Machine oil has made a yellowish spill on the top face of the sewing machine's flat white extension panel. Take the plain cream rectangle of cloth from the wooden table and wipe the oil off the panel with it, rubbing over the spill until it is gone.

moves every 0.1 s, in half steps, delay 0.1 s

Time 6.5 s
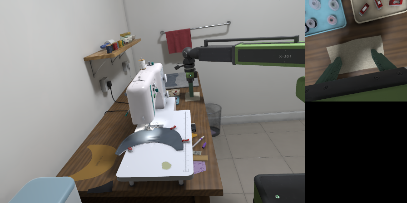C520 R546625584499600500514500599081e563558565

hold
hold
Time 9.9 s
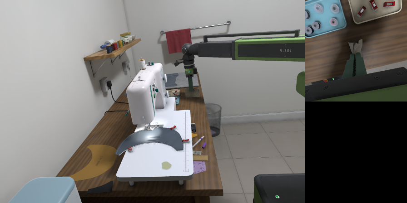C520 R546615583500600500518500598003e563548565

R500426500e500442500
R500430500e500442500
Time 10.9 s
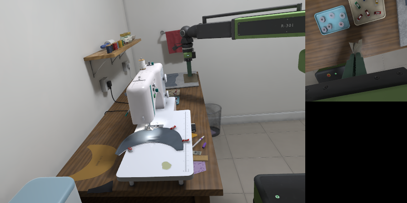C520 R546592583500600500518500598003e563525565

hold
hold
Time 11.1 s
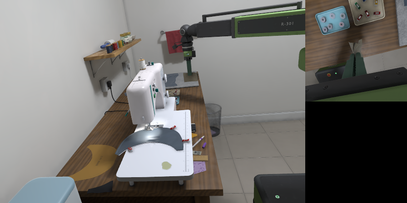C520 R546591583500600500518500598003e563524565

R496500476
R491498447
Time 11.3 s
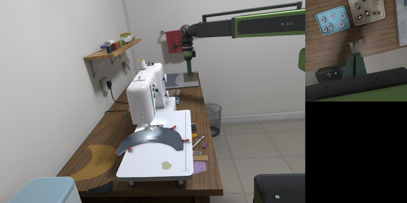C520 R546591583500600500518500598003e563524565

R485498409
R483498383
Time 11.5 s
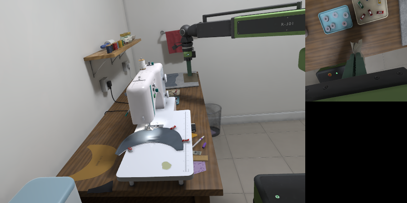C520 R545591577500600500518500598003e563524559

R481500367
R480500361
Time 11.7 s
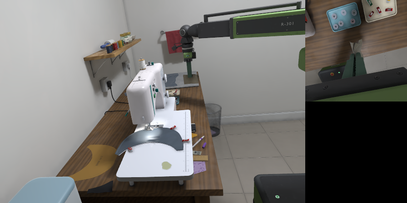C520 R543591566500600501517499598003e562524549

R478500360
R478500360498498500500
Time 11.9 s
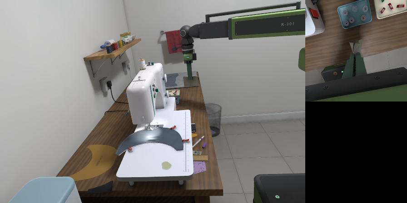C520 R542591554500600501518499598003e562524539

R478500360
R478500362
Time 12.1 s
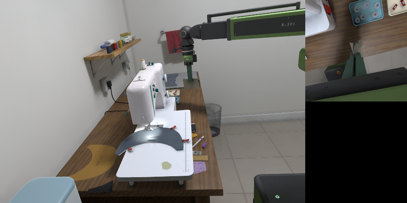C520 R540591543500600501517499599003e561524528

R478500362
R476500362
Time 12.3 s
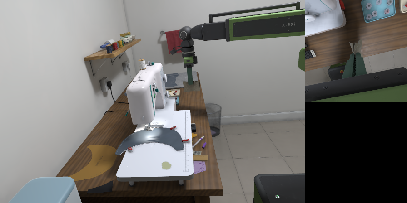C520 R538591531500600501517499599003e560524518

R476500360
R476500360
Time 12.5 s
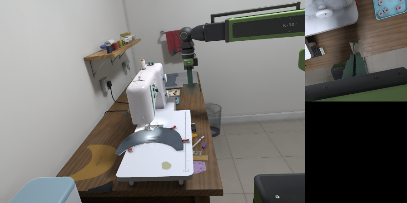C520 R537591520500600501517499599003e559524509

R476500360
R474500360498498500500
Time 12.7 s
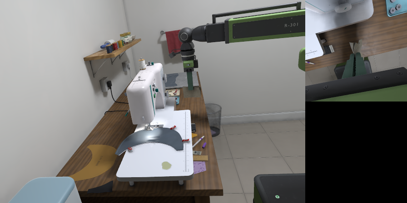C520 R535591508500600501517499599003e558524499

R472500361
R472500361
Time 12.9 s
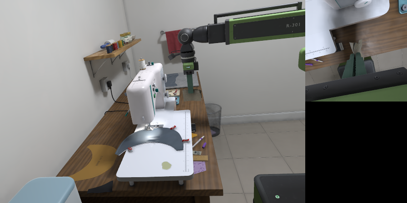C520 R533591496500600501516499599003e557524489

R470500361
R470500363
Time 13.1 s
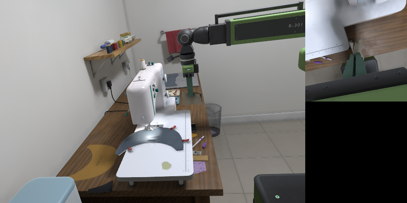C520 R531591485500600501516499599003e555524480

R468500363
R466500364
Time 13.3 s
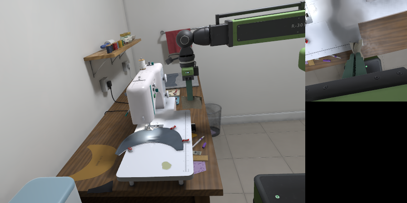C520 R528591473500600501516499599003e553524470

R462500364498498500500
R460500363
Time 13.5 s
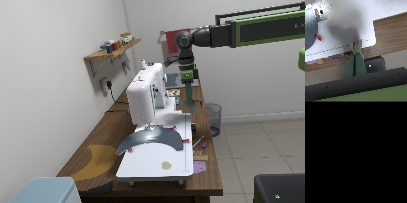C520 R526591462500600501516499599003e551524461

R458500363
R456500365
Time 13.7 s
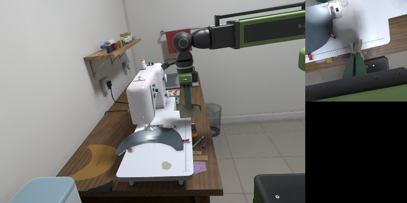C520 R522591451500600501515499599003e547524451

R453500368
R449500368
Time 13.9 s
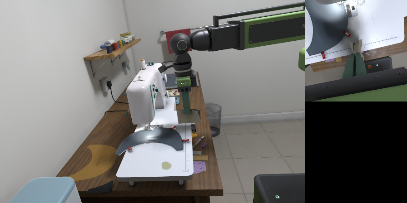C520 R519591440500600501515499599003e544524442

R447500369
R443500369
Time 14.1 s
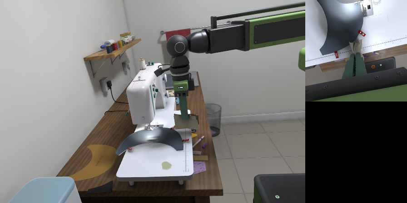C520 R515591429500600500515500599003e539524433

R439500372
R435500373500498500500
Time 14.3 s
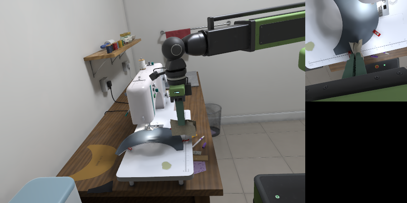C520 R510591418500600500515500599003e534524424

R431500375
R430500380
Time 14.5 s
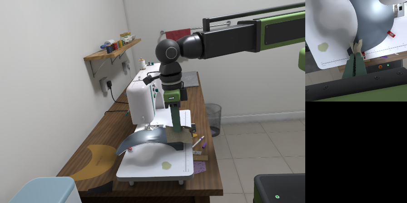C520 R505591407500600501514499599003e528524414

R437500397
R449500419
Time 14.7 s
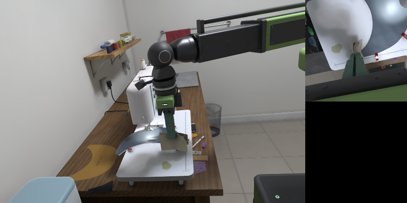C520 R499591398500600501514499599003e522524405

R467500448
hold
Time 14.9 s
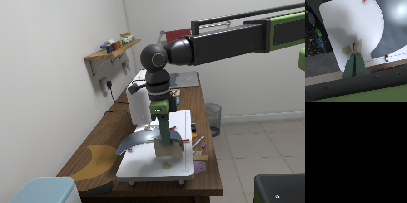C520 R496591392500600501514499599003e519524401

hold
hold
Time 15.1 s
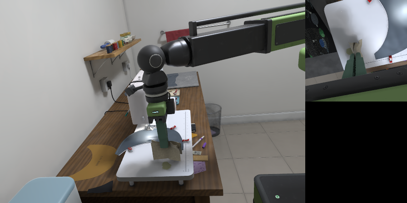C520 R495591391500600501514499599003e518524400

hold
R500500500498500500500
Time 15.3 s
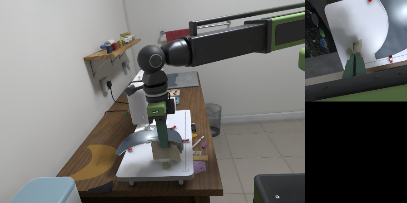C520 R495591391500600501514499599003e519524400

hold
R500502500
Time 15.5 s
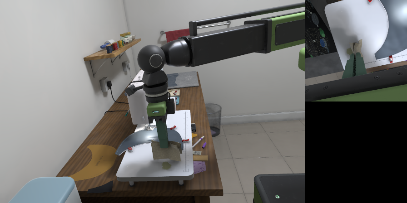C520 R495591391500600500514500599003e519524400

R500510500e500510500
R500526500e500526500
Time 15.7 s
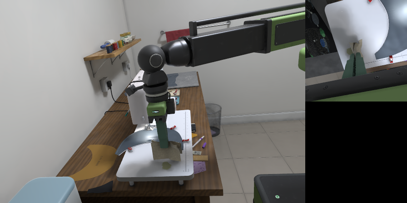C520 R495592391500600500514500599003e519525400

R500544500e500542500
R500558500e500554500
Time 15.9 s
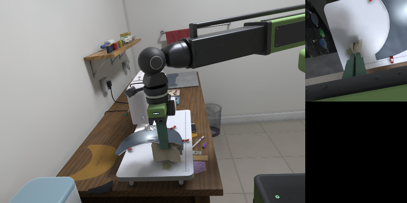C520 R495594391500600500514500599003e519527400

R500564500e500558500
R500558500e500558500
